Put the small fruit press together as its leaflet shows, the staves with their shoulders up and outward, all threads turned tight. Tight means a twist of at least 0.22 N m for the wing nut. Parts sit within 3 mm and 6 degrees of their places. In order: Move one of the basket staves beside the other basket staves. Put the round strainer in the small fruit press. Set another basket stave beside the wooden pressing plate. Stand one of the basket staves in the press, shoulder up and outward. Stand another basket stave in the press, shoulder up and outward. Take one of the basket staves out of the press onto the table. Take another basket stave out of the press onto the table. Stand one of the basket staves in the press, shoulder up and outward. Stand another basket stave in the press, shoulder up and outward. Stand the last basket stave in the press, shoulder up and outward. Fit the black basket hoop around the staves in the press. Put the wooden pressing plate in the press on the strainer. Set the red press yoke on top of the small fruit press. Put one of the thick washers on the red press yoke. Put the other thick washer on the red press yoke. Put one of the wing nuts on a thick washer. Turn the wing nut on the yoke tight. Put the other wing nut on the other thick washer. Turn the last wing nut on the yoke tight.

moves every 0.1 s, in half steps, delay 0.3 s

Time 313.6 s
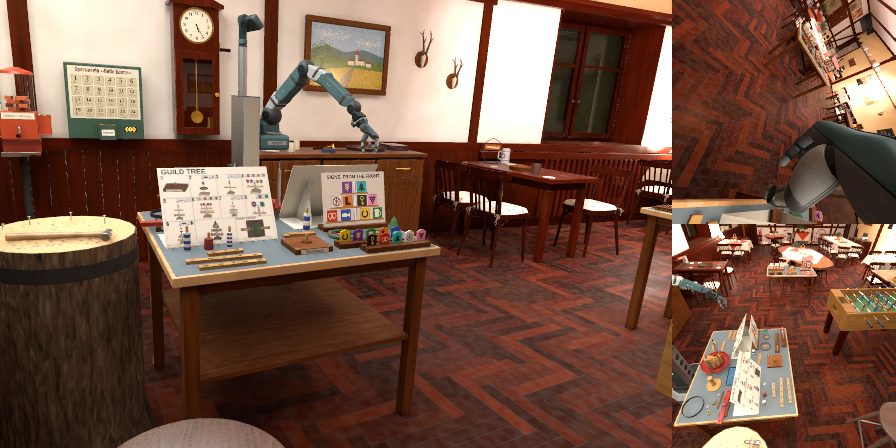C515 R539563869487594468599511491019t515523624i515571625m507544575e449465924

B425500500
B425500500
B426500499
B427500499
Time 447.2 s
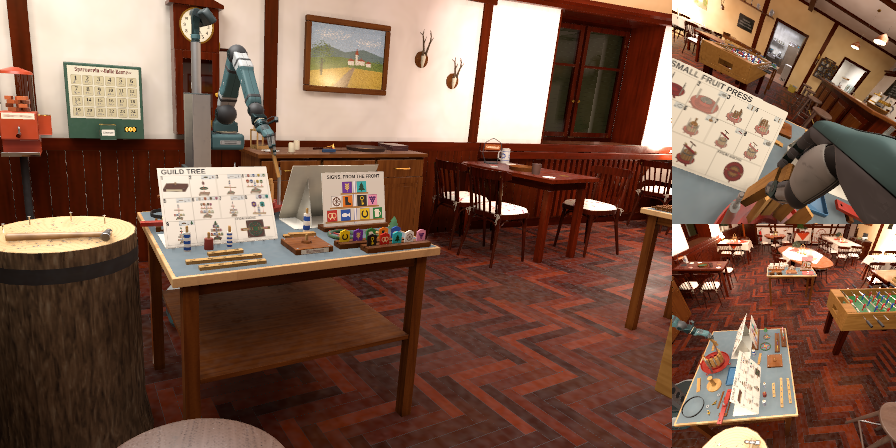C515 R429565818529596494524487404011t515528624i515564626m507545563e373453897

R498504501
Ri501491497
hold
hold
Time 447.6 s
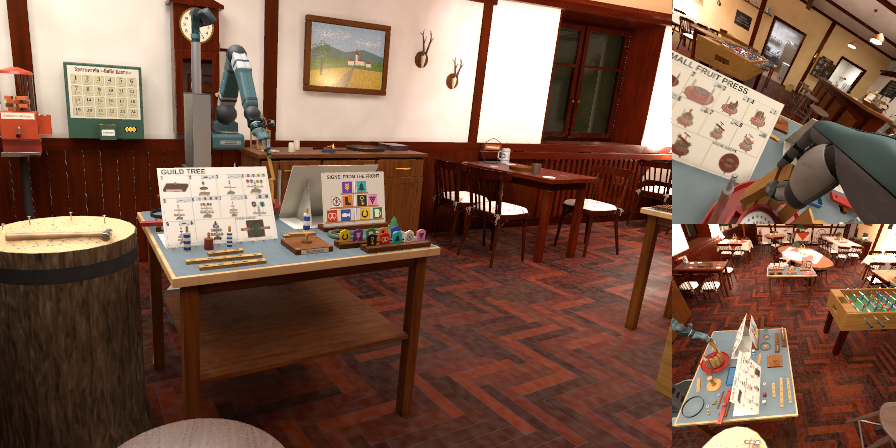C515 R427568818528596494523487404011t515528624i515564626m507545563e374454895

R487512520
R474528537499502498500
R468544540
R475556530497502499500
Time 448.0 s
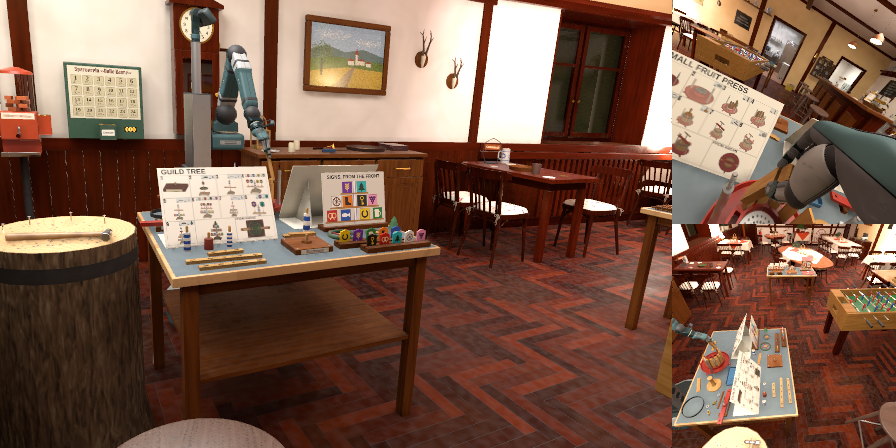C515 R426569818528596494523487404012t515528624i515564625m507545563e374454896

R491558504
R505550482
R511536472
R512522474499502498500
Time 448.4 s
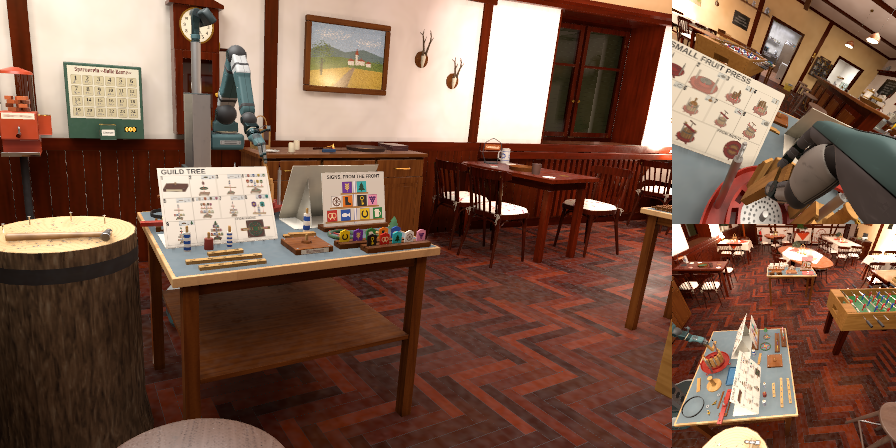C515 R420579825529595492522486403012t515528624i515564625m507545563e376457891

R507512483
R505506491
hold
hold
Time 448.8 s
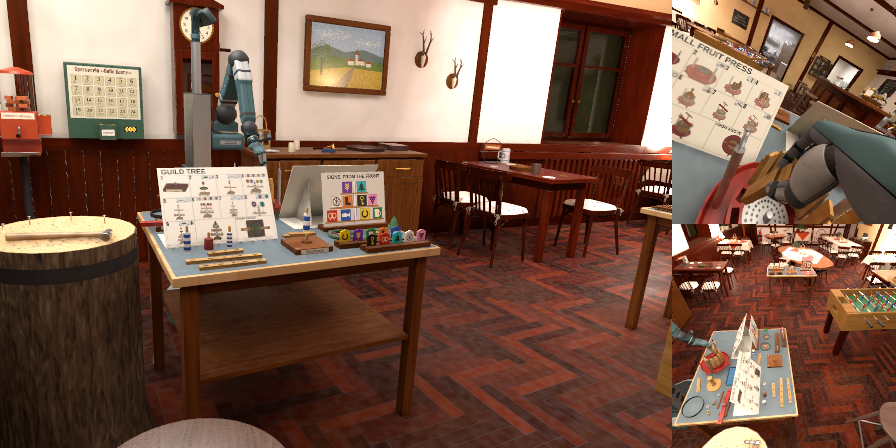C515 R423586820529595492521486403012t515528624i515564625m507545563e379462885

R500500500
hold
hold
R504512498
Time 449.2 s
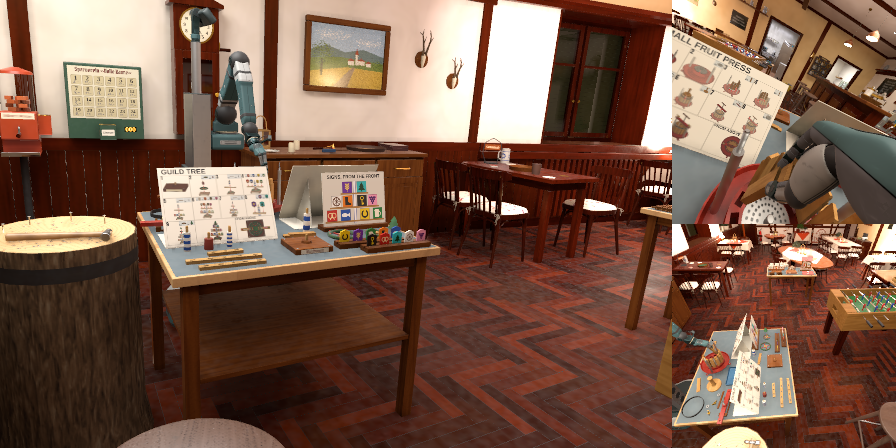C515 R423586819530595492521485403012t515528624i515564625m507545563e379462884

R507522496500498500500
R509526496
R509522496
R504518496
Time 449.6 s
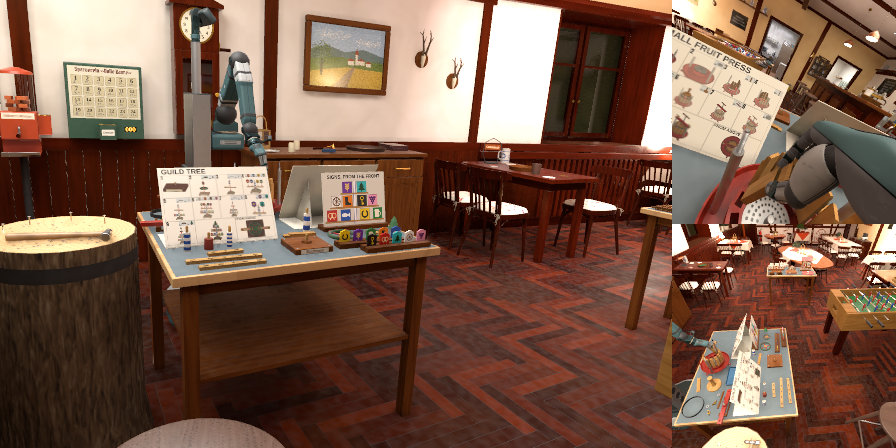C515 R424588819530595492521485403012t515528624i515564625m507545563e381464883

R502514495
hold
R500502500
R496500506
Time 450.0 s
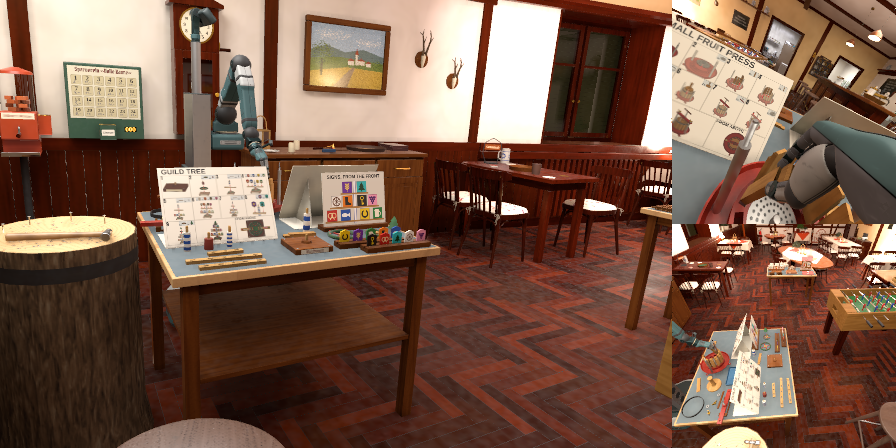C515 R425593818530595492522485403012t515528624i515564625m507545563e383468880

R494500510
R494502505
R496504502
R500506500
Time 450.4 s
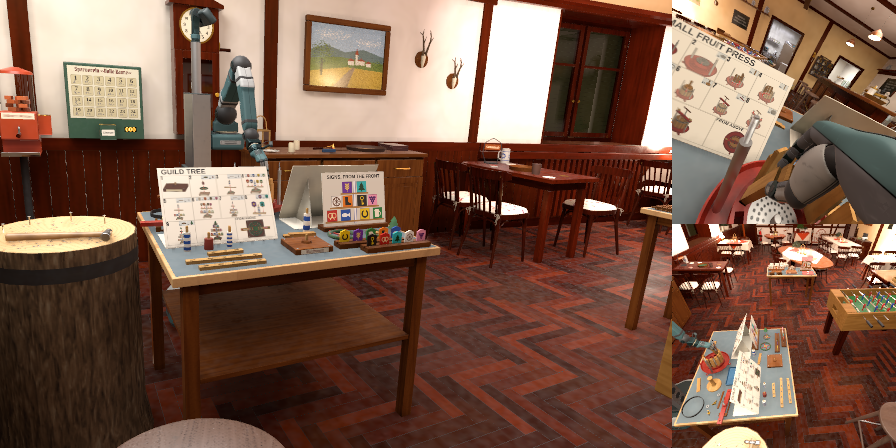C515 R425593818530595492521485403012t515528624i515564625m507545563e383467880

R503506501
R513506500502500499500
R524504499506500499500
R531506496509500500500
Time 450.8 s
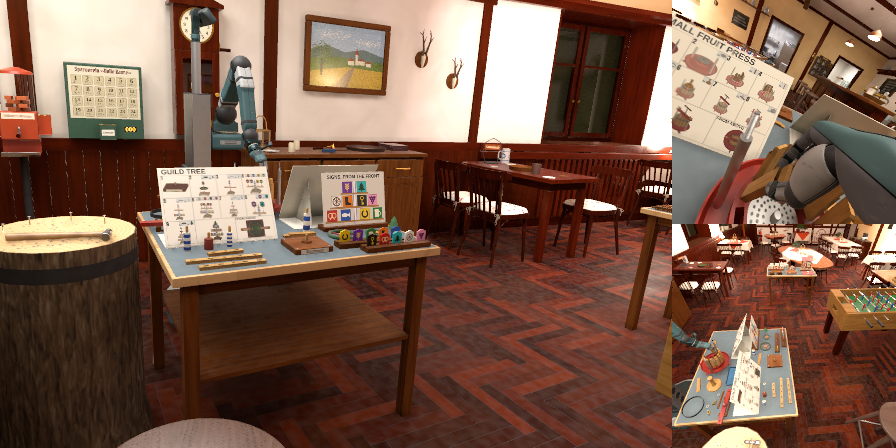C515 R424594819530595492521485403012t515528624i515564625m507545563e383468879

R532506493511500499500
R525504492509500500500
R517502494507500501500
R512500496505500502500
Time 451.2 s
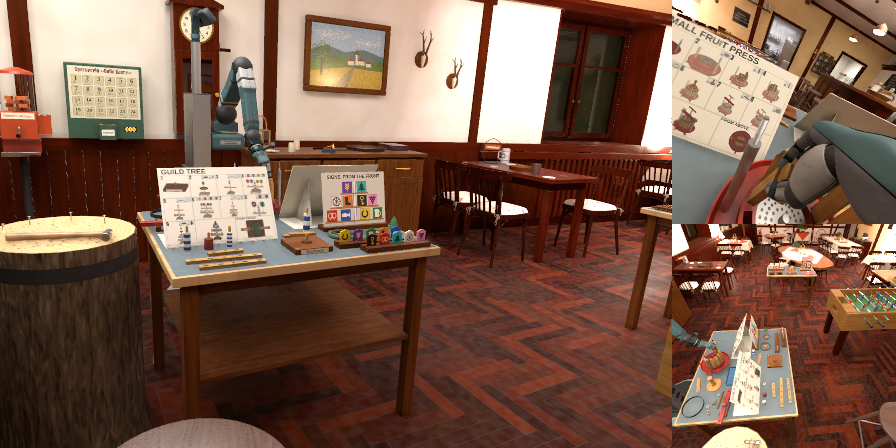C515 R430596818530595497522490403012t515528625i515564625m507545563e385470879

R508498498
R504500498
R502500499500500500500
hold
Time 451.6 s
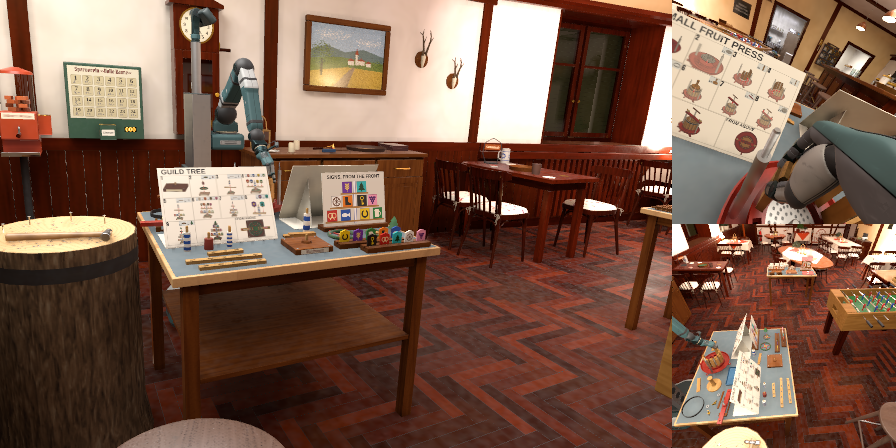C515 R433596817529596501522495402012t515528625i515564625m507545563e386470879

hold
hold
R502500499t501507498i501494498
R502500499503500501500t500503500i500498500
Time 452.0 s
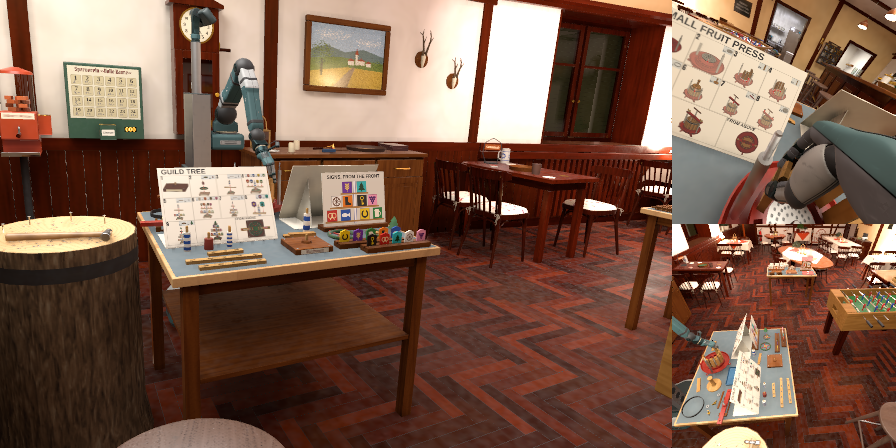C515 R433596817529596502522495402012t515528625i515564625m507545563e386471879

Rt500499500i500501500
R500500500500500500500t500497500i500503500
Rt500497500
hold
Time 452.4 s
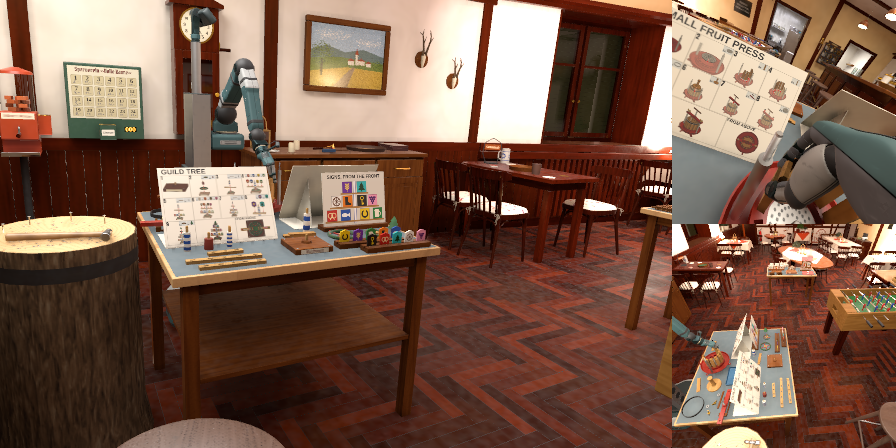C515 R434596817528596503522496402013t515527625i515565625m507545563e387471879

Ri500501500m500499503
Ri500501500m500499507
Rm500498507
Ri500501500m499499506
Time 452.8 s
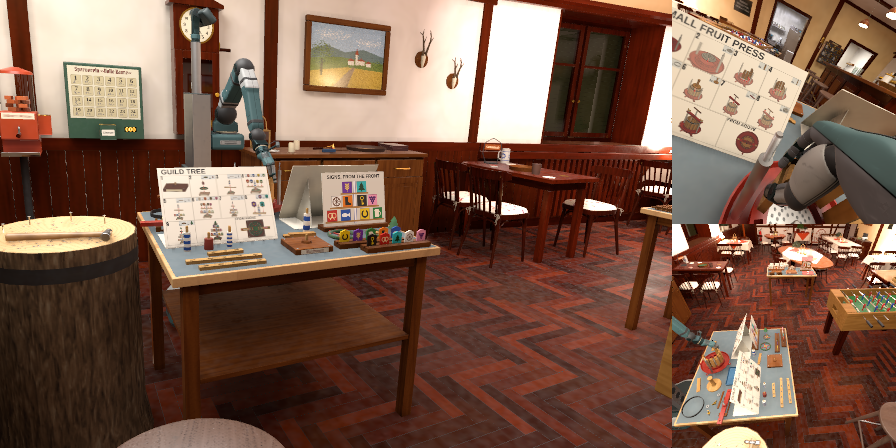C515 R434596817529596502522496402017t515524625i515567625m507545563e387471879

Rm499500505
R500496500i500501500m500500502
R503480501m500500502
R504460503t500499499i500501500m500500502
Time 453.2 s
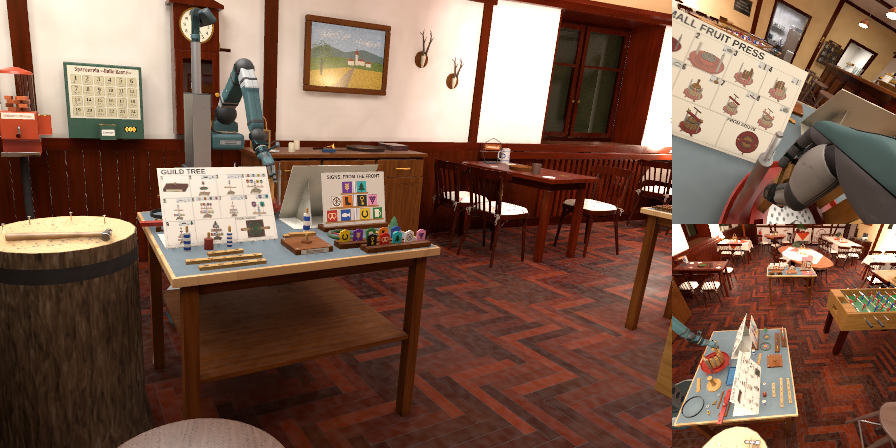C515 R434596817529596502522496402017t515524625i515569625m506543570e387471879

R504440503
R501432506500498500500t500499500i500501500
R491460536501496502500
R477496567
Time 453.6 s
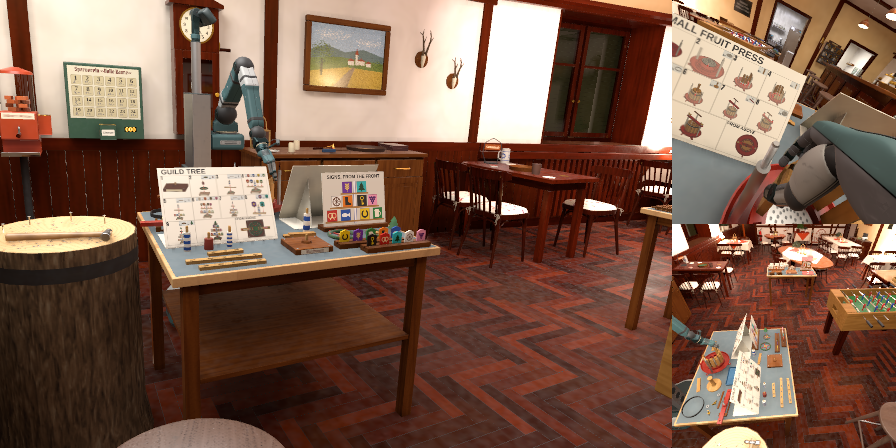C515 R434590817529596502522496402017t515524624i515570625m506543573e384466883

R470524584501496502500
R468540585501494502500
R474550582502494504500
R480558577504494503500
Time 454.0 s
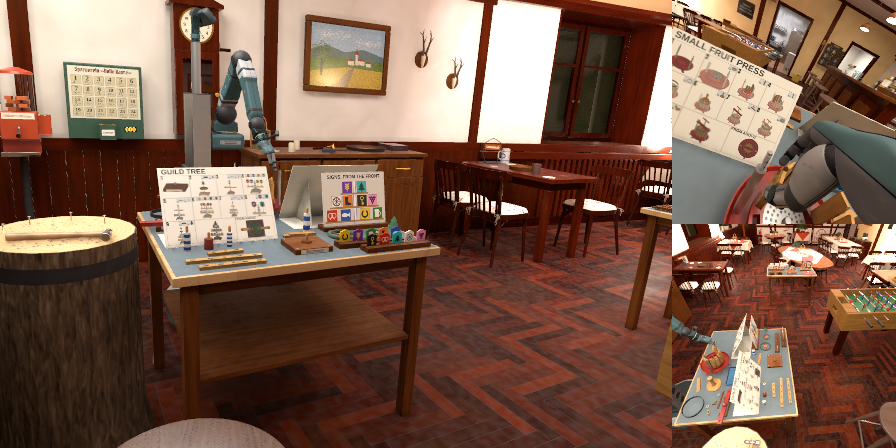C515 R430584827528596503524496403019t515523625i515571625m506543574e381460889

R499568561503492501500
R523576542501488502500
R549574514502486504500
R568568493501488502500
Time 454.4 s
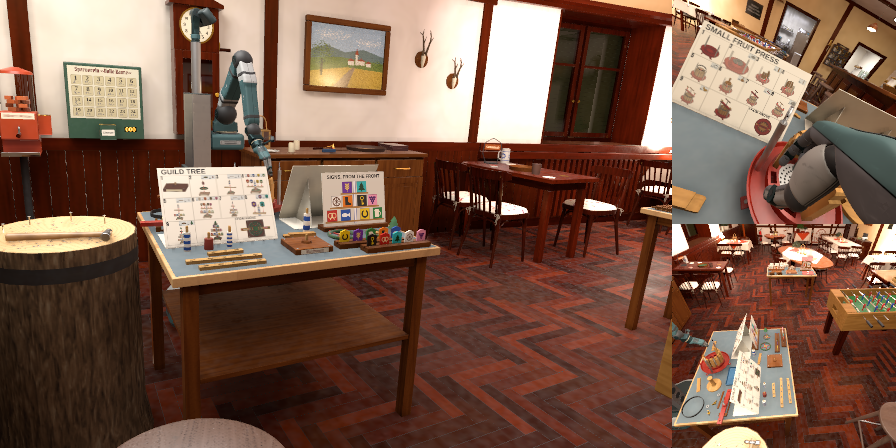C515 R425596844526596505528498404019t515523625i515571625m506543574e386464887

R577564493503486501500
R577560507501484502500
R567554527500484500500
R555548544500484500500
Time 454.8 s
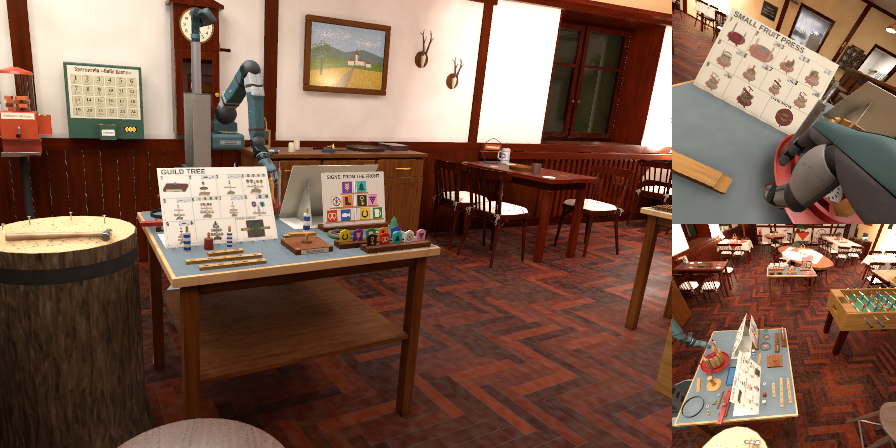C515 R436611846524597509538499407019t515523625i515571625m506543574e398477881

R536534542500488500500
R519520533500492500500
R508510521500496500500
R504506512500498500500
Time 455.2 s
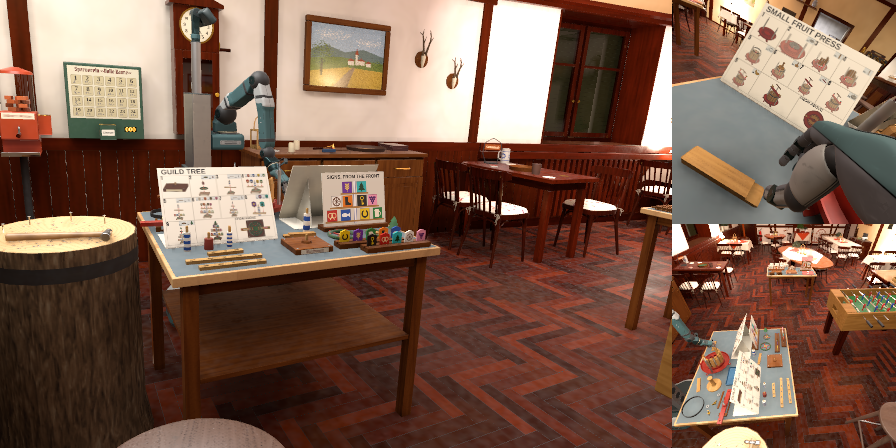C515 R448623853522597512549500413019t515523625i515571625m506543574e408487882

R503502505
hold
R501498502500500500500
hold
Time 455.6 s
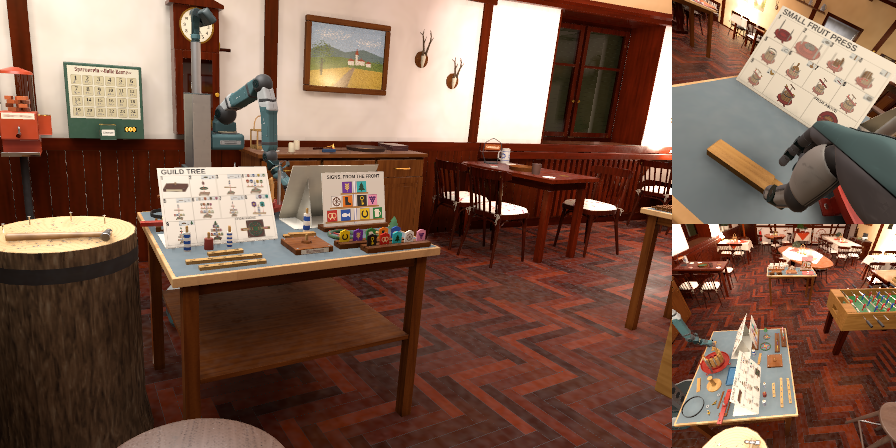C515 R450625856521597513551500414019t515523625i515571625m506543574e410488882

hold
hold
R499518498
R499538498
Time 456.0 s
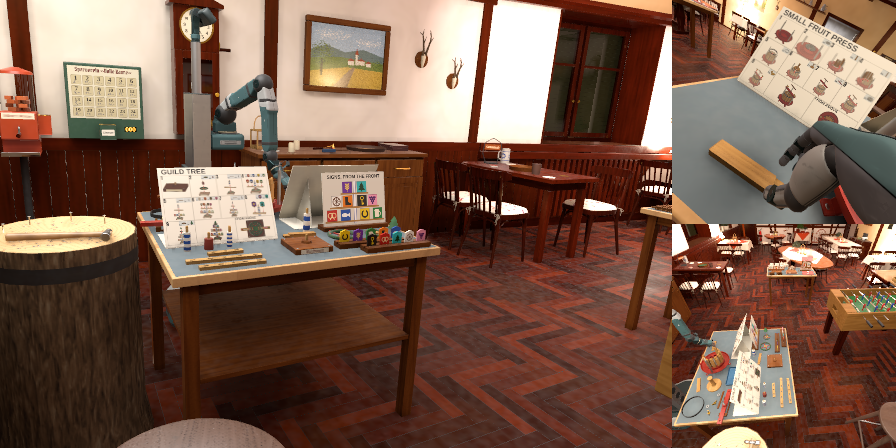C515 R450625857521597513551500414019t515523625i515571625m506543574e410488883

R501542497
R499536498500502500500
R499520498
hold
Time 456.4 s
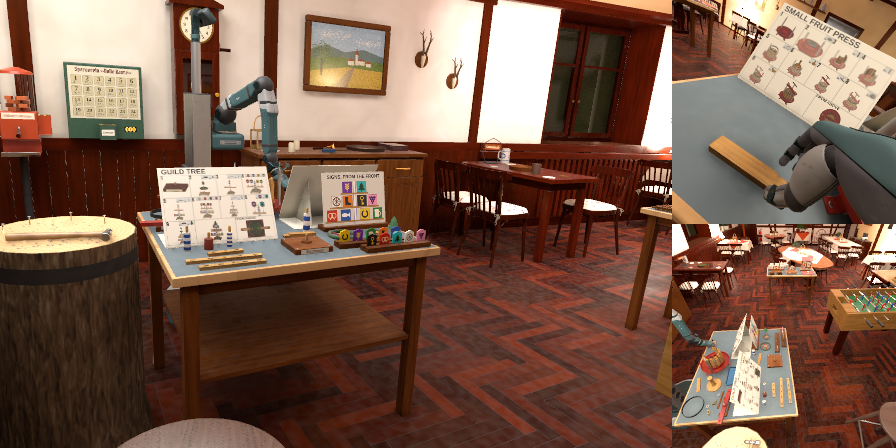C515 R450630856521597513551500414019t515523625i515571625m506543574e412494881

R500502500500500500500t500506500i500496500
hold
Ri500496500
Rt500506499i500495500
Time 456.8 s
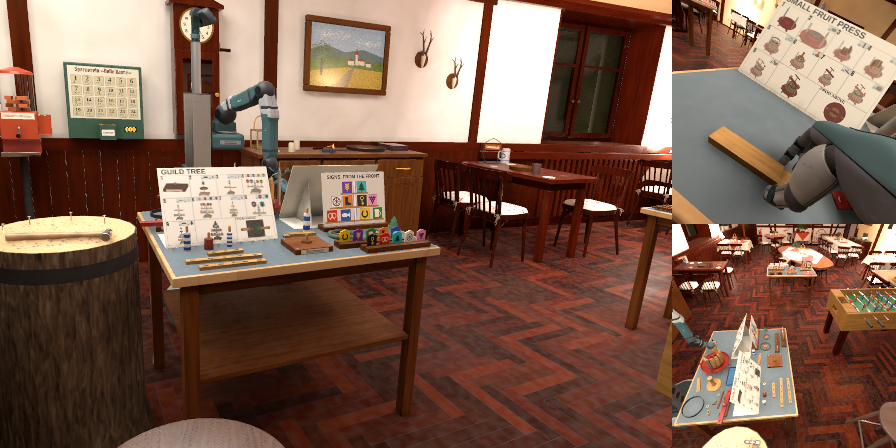C515 R450633856522597513551500414019t515523625i515571625m506543574e412496880

Rt500506499
Ri500495500
Rt500503499i500498499
Ri500498499m500501498
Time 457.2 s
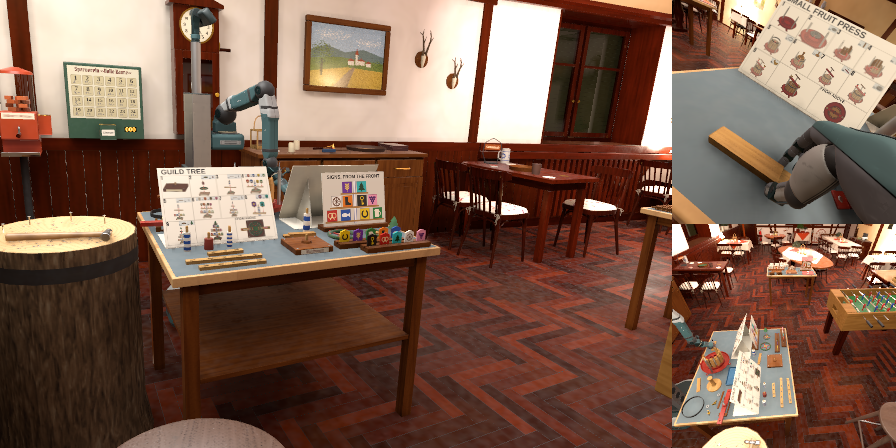C515 R450633856521597513551501414012t515527625i515566625m506543574e413496880

R500500500m500500498
R500494500m500500497
R503484501
R505468502
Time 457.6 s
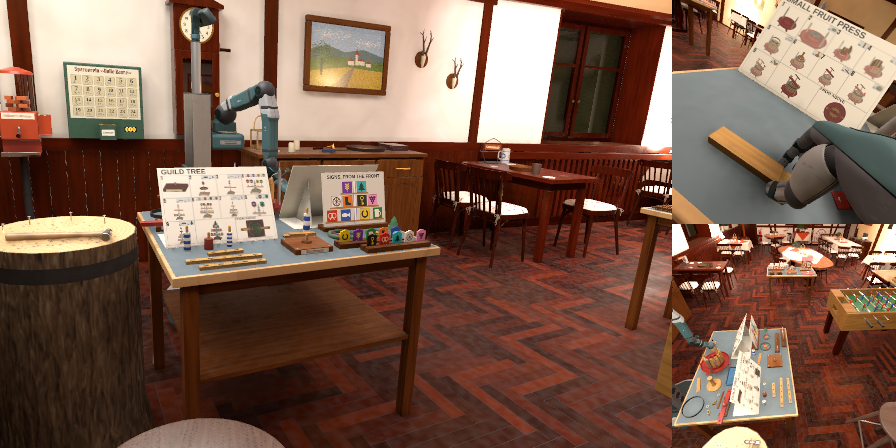C515 R450633856522597513551500414012t516528624i515566625m506544573e412496880

R507458505501500497500
R513454509
R519452511503500496500
R525452514503500496500
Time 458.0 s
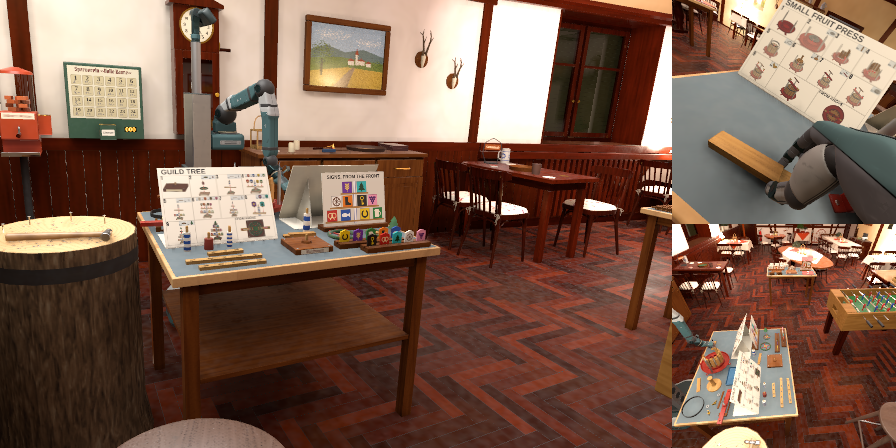C515 R451629856522597513551500414012t515528624i515566625m506543571e411491882

R529456517502500495500
R531460518504500494500
R537464520504500494500
R540470523505500493500
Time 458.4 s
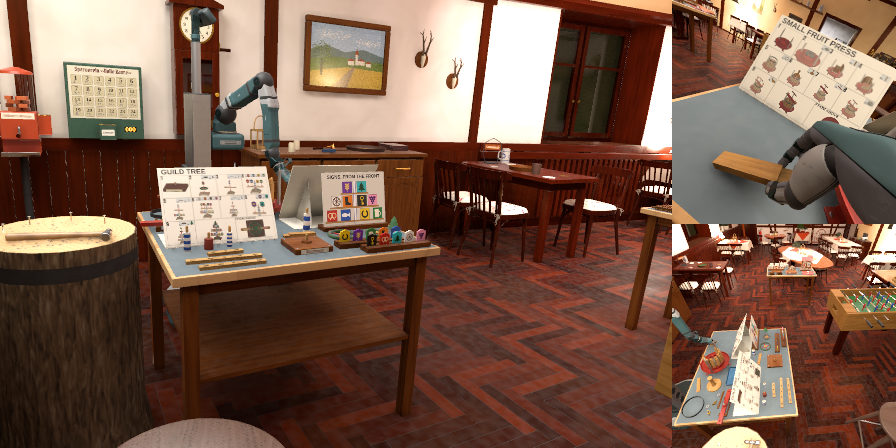C515 R455619859525596515551500414012t515528624i515566625m506543571e409482887

R541476524505500493500
R535484521504500494500
R526490516504500494500
R516496510
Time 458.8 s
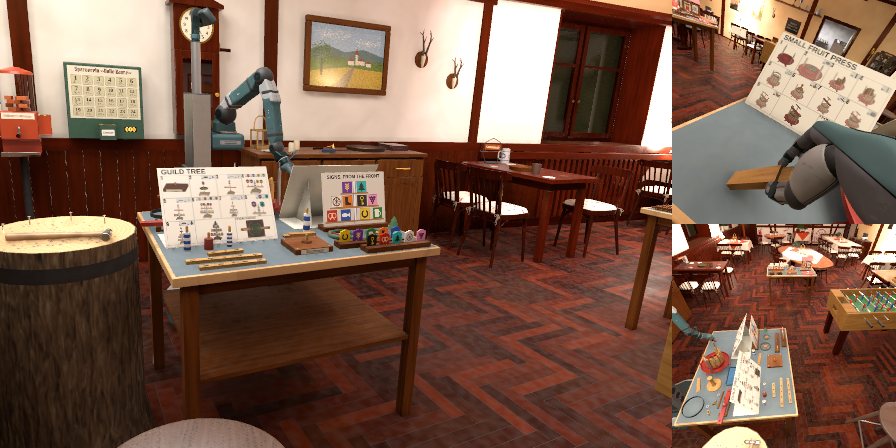C515 R463611864529594518550500414012t515528624i515566625m506543571e410478892

hold
hold
hold
R495474498497498499500t500506499i501494499m500500498
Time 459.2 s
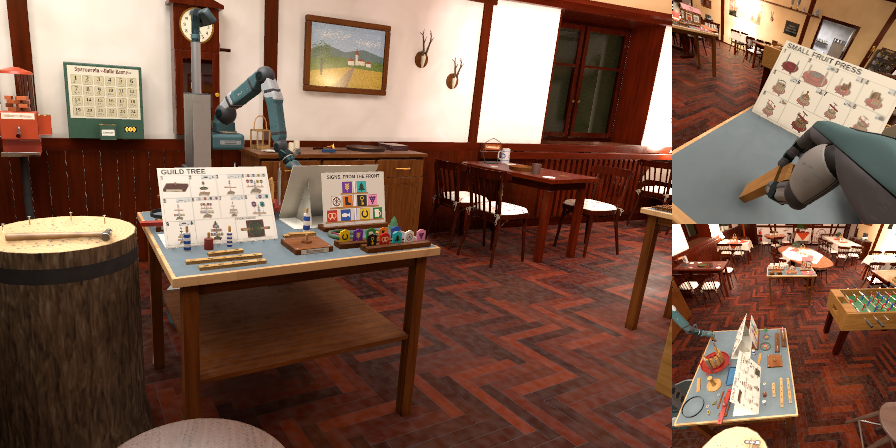C515 R468609866532593519550500414012t515528624i515566625m506543571e411478894

R486446498496498500500t500508498i501491498m500500497
R467426496490494503500m500500497
R450420493486492503500t500508498m500500497
R441416493482492504500t501510498i502491498m500500497
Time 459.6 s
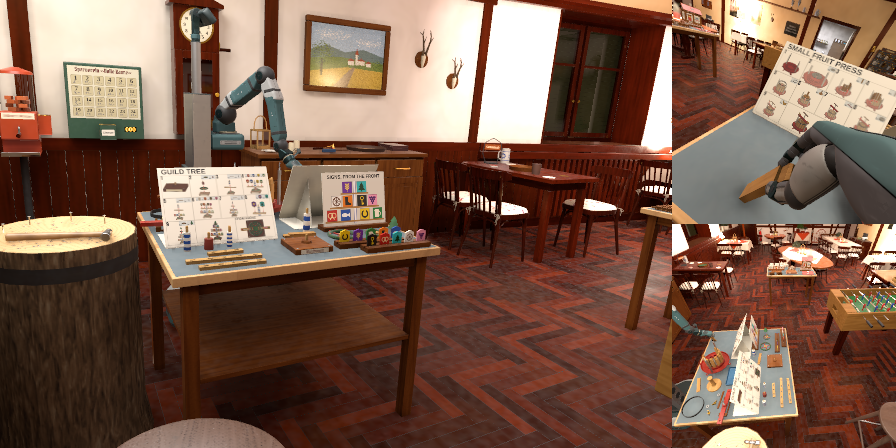C515 R467606866532593518551499414011t515528624i515566625m506543570e408473896

R439412494482490504500t501512497i502489497m500500497
R440414496481490507500t501513497i502487496m500500497
R442418500483492506500t502515496i502485495m500501498
R451430500485494505500t502517495i502483494m500501498
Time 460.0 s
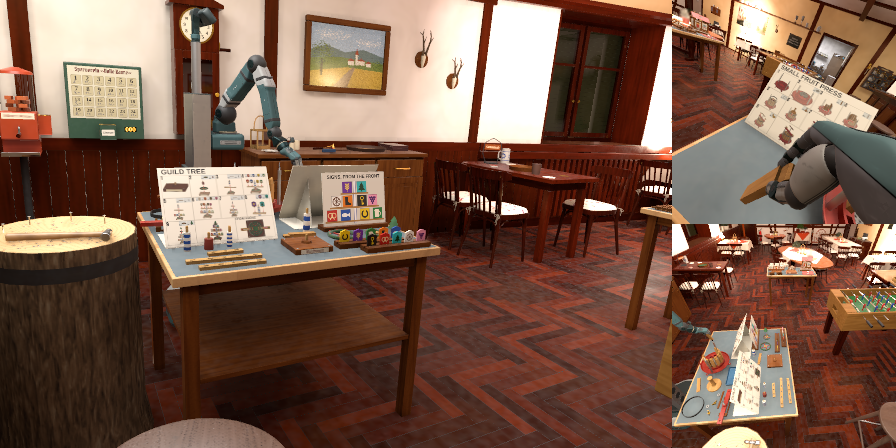C515 R456588864530595509556491417010t515529624i516565625m506543566e393459902

R462446501487494504500t502519494i503481494
R479470499m500501499
Rt501516495i502485495
Rt501510497i501490497
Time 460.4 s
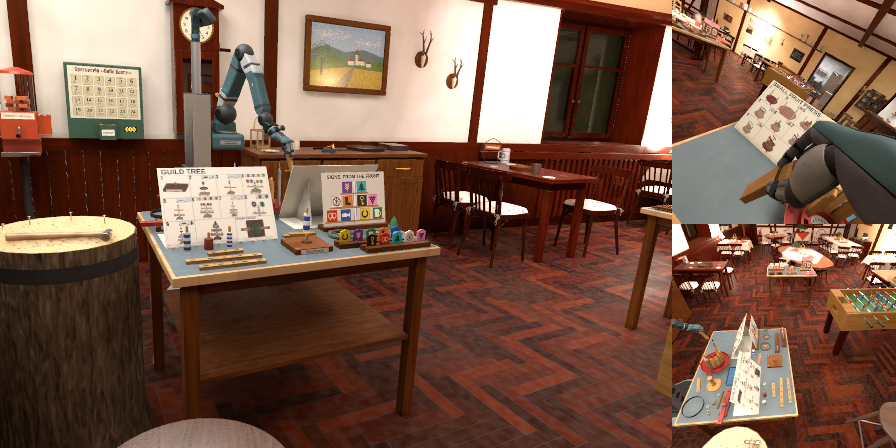C515 R445572864527596499561482423010t515529624i515564625m506544563e377449912

Rt501508498i500492498
B499500500
B493500500
B481500501
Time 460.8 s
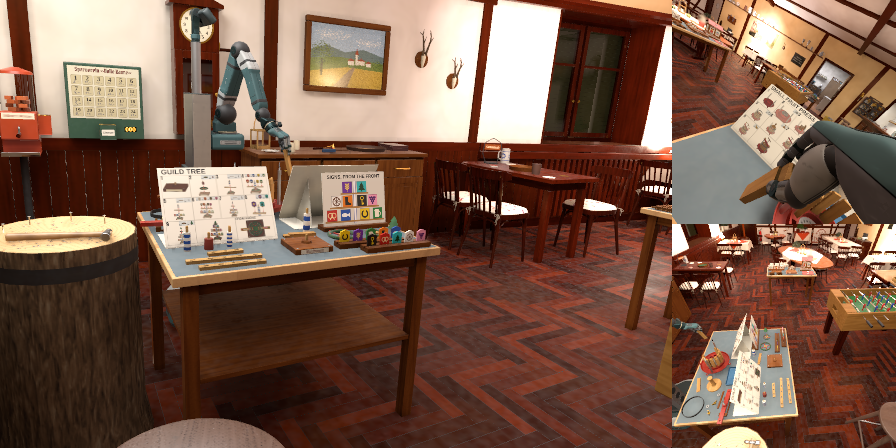C515 R443570863526597497561481423011t515529624i516565625m506545563e376448913

B468500502
B456500503
B447500504
B440500505
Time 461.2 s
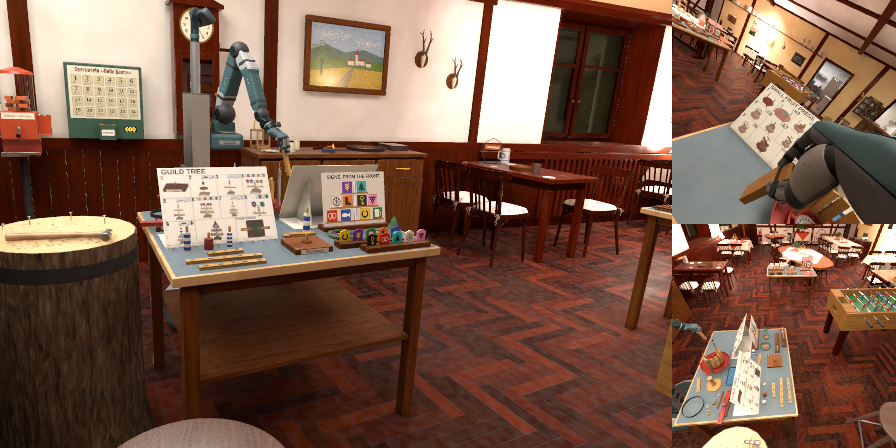C515 R439570861525597497562482423011t515529624i515565625m506545563e369448909

B437500505
B438500505
B441500505
B447499505
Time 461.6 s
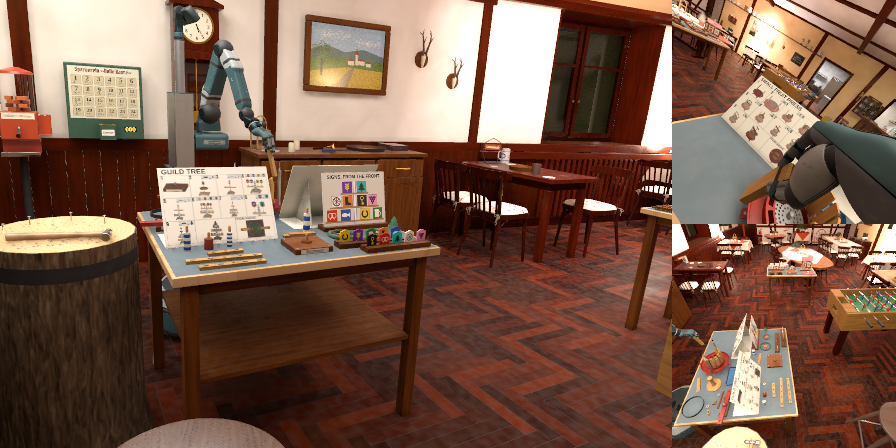C515 R418570852526597497562481424011t515529624i515565625m506545563e347448899

B455500504
B467500501
B480500501
hold
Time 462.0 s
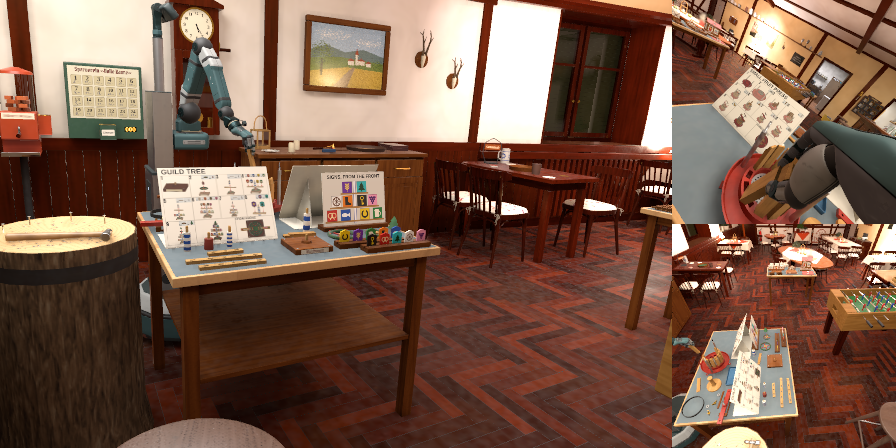C515 R397570842526597498564481425011t515529624i515565625m506545563e327448888

hold
hold
hold
R511520499500498500500
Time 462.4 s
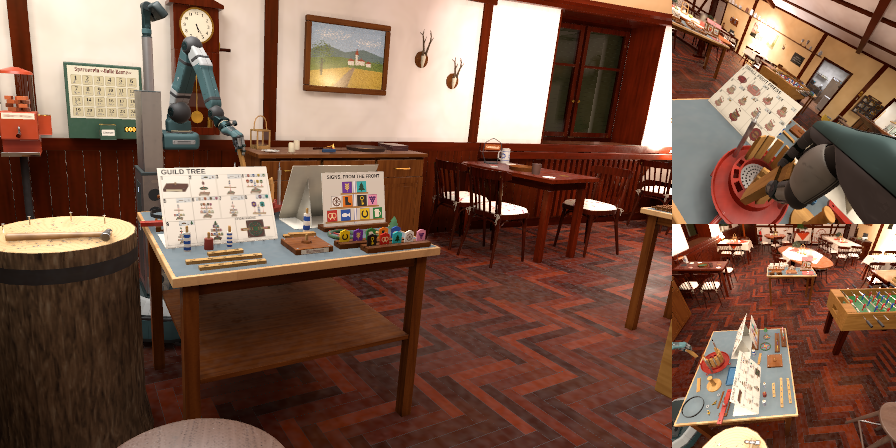C515 R391570839526597498564481425011t515529624i515565625m506545563e322448886

R526542498
R539546489499498498500
R546538480499498498500
R548530476499498498500t501509498i502490497
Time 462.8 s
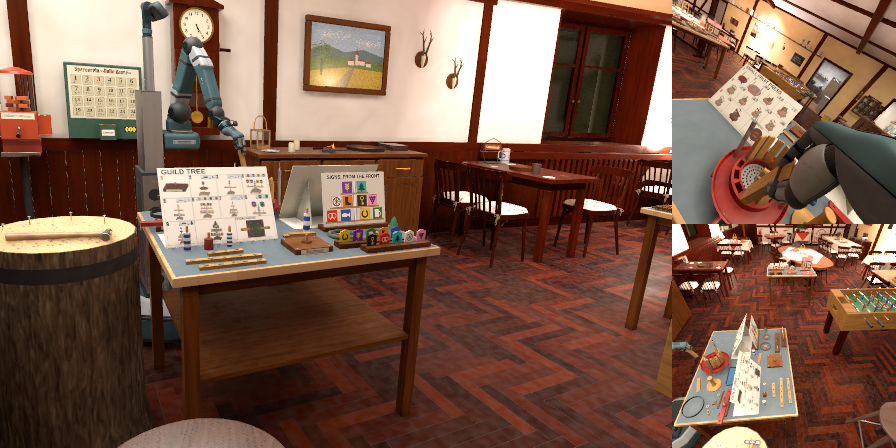C515 R393573839526597498565482426011t515529624i515565625m506545563e327451883

R550524475t501511497i502488496
R549520473499498498500t501513497i502486496
R548516472t501515496i502485496
R548516472t502517495i503484495
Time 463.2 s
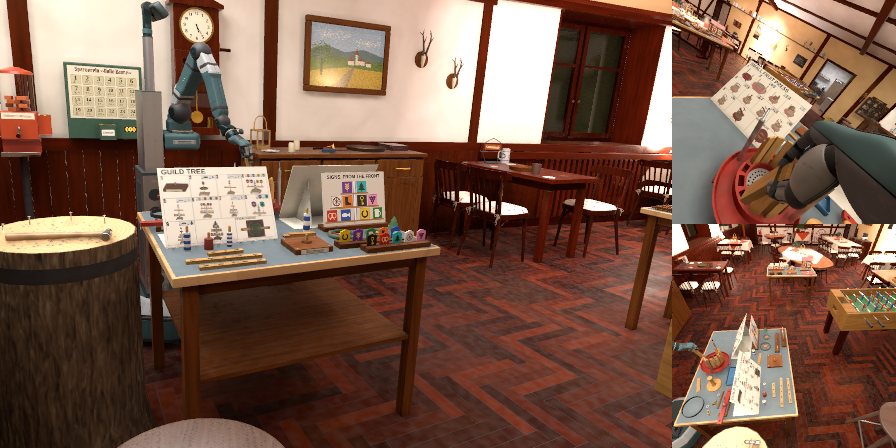C515 R403581835527596499565481427011t515529624i515565625m506545563e338457876

R549514473501500497500t502519494i503482494
R540512478
R530508483499500498500
R519504488t501516496i502484495
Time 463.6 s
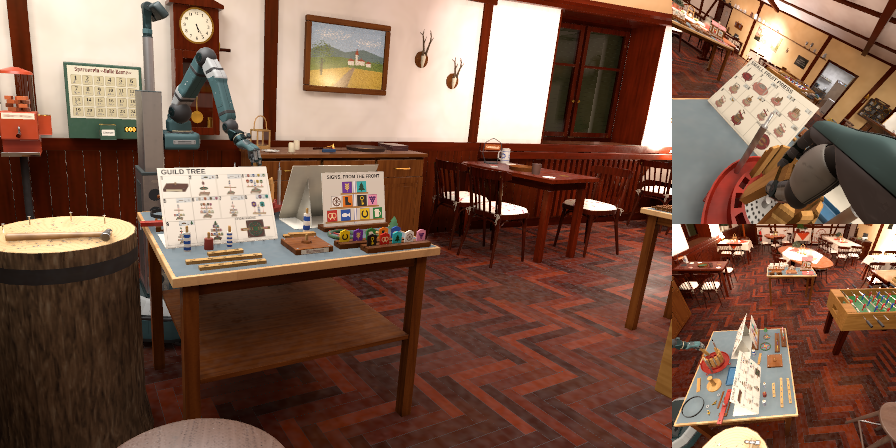C515 R414584829527596499566480428011t515529624i516564625m506545563e344464872

R510502493t501510498i501490497
R505502497t501508499i501492498
Rt501508498
hold
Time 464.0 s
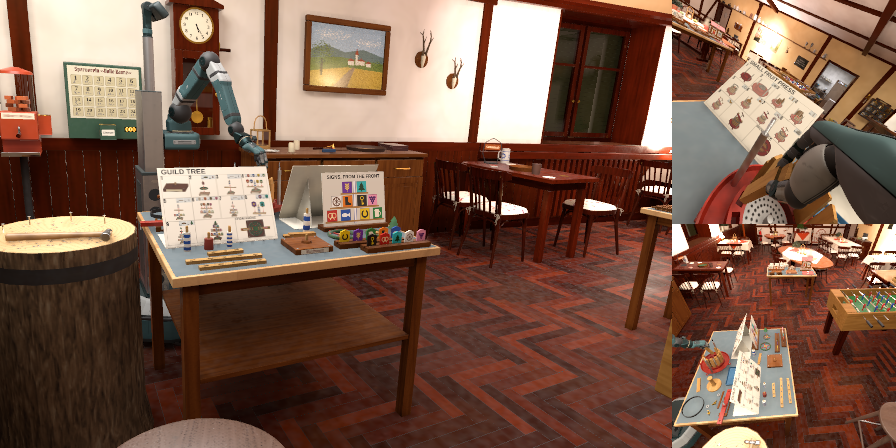C515 R420586826528596499566480428011t515529624i515564625m506545563e347466871

hold
hold
hold
hold
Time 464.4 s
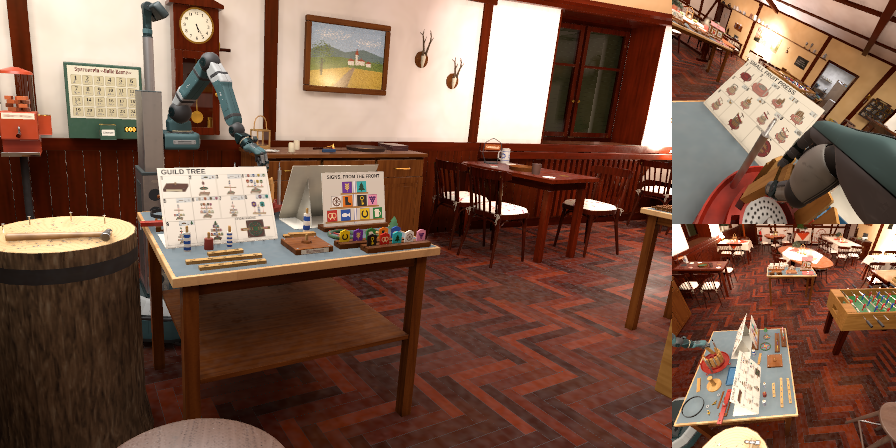C515 R420586826528596499566480428012t515528625i515564625m506545563e347467870

hold
hold
R503512501
R504522500
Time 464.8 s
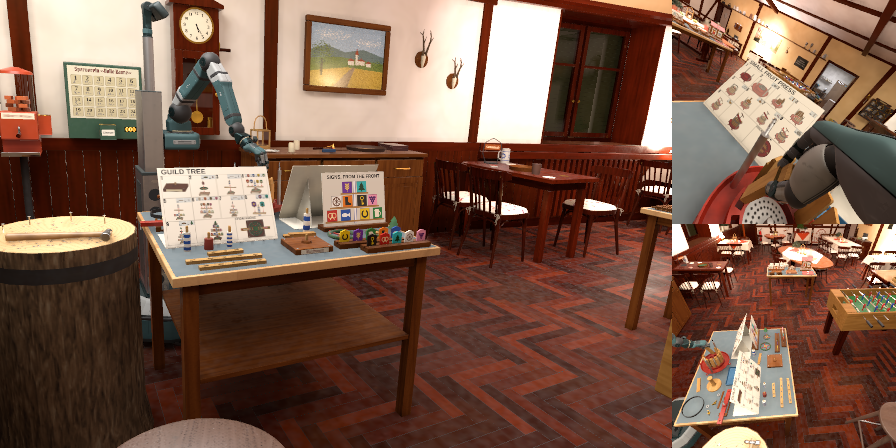C515 R420586826528596499566480428012t515528624i515564625m506545563e347467870

R504526498500500500500
R504524498
R503518496
R503512496
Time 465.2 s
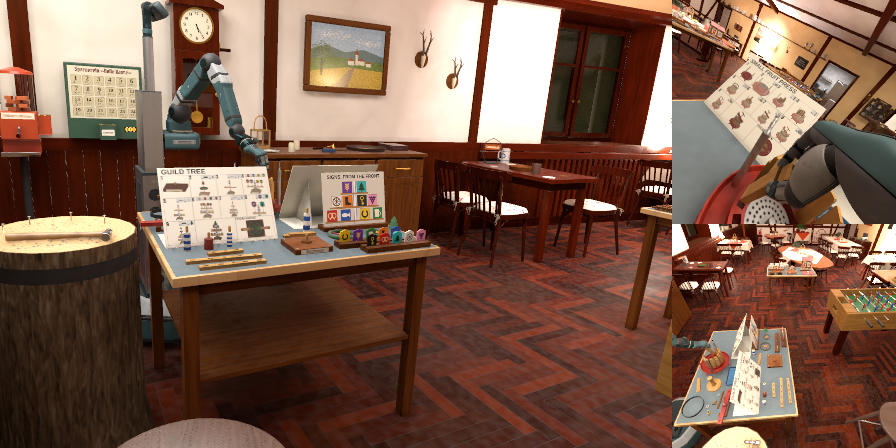C515 R421589826528596499566480428012t515528624i515564625m506545563e349469869

R503506496
R499502498
R496500497
R496500497
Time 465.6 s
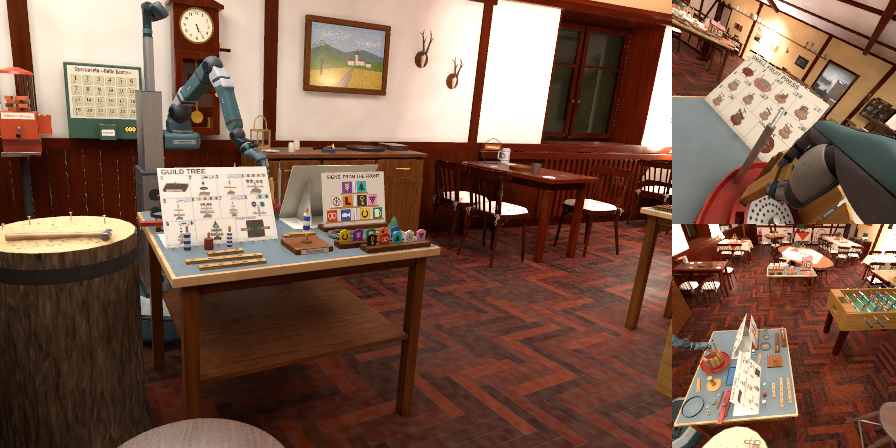C515 R422593825528596499566480428012t515528624i515564625m506545563e351471868

R498502496
R497504499
R496504504
R493502508
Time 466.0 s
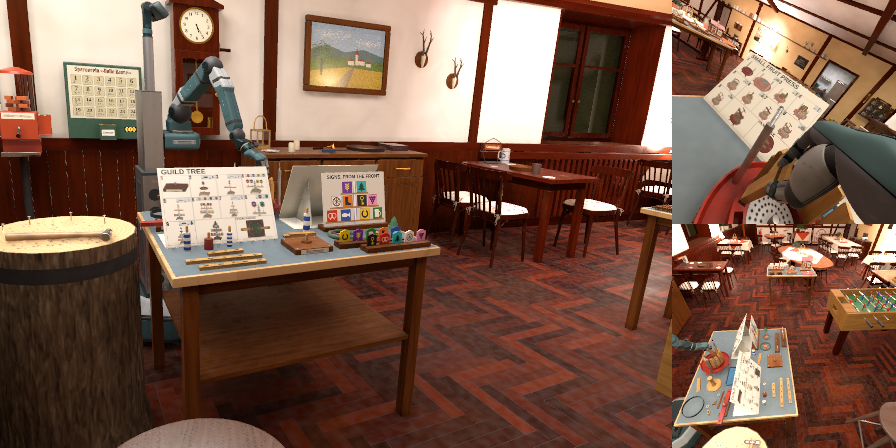C515 R421593824528596499566480427012t515528624i515564625m506545563e351472867

R494500505
R498502501
R500504500
R503506501
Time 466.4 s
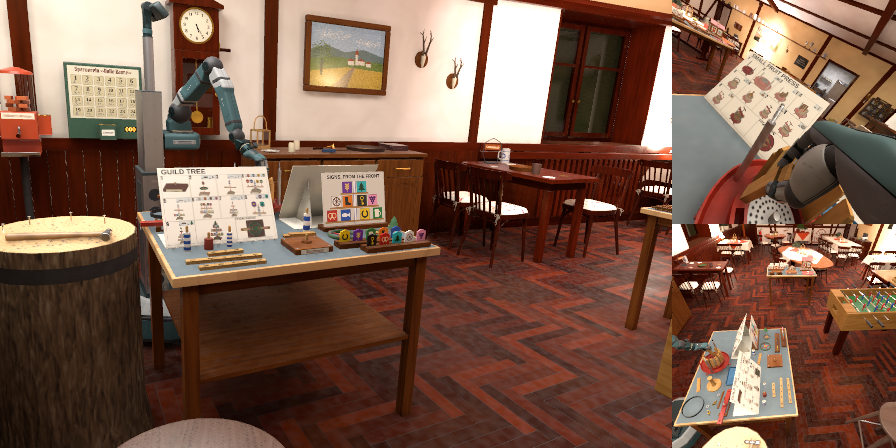C515 R420594825528596499566480427012t515528624i515564625m506545563e351471868

R506504504
R512500505504498503500
R514498506
R516500505505500502500
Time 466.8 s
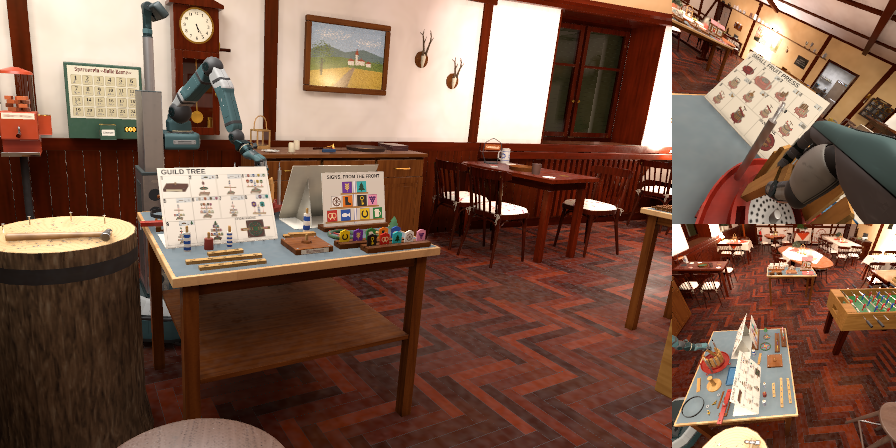C515 R420595825528596499566480428012t515528624i515564625m506545563e352472867

R515502504506500504500
R516500501507500505500
R516502501507500505500
R515502499505500506500
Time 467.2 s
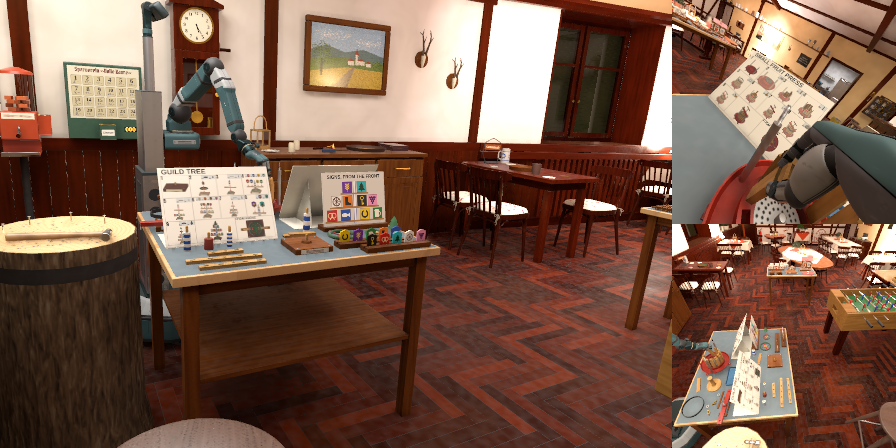C515 R423595827527596502567483427012t515528624i515564625m506545563e353473868

R515504499505500506500
R511504499504500504500
R508502498504500503500
R504500500
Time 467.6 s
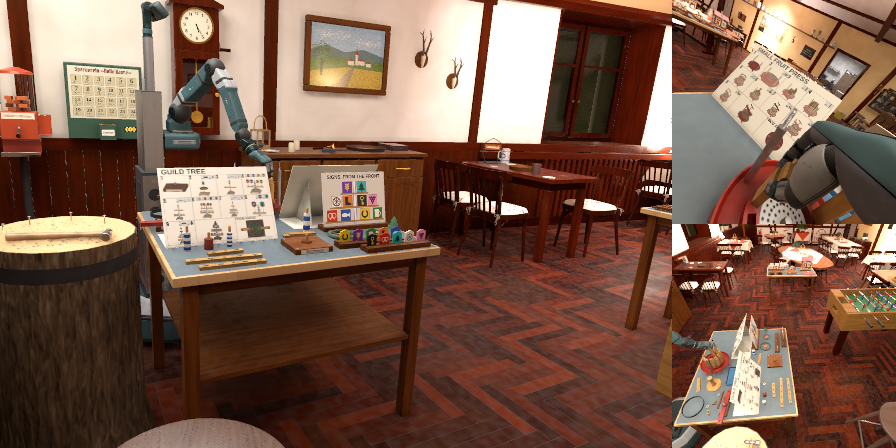C515 R426595827522597507567490427012t515528624i515564625m506545563e354474868

R503500501
R503500501
hold
hold
